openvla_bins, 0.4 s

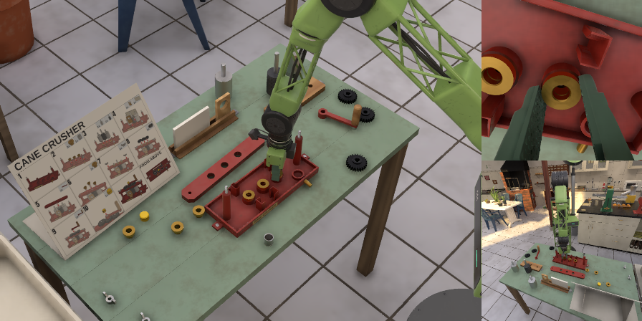R 106 40 1944, -1 67 74, 26 -72 65, 33. Base. Camera 1499, 1 -67 -74

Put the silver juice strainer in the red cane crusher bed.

128 128 128 128 128 128 105 128 128 128
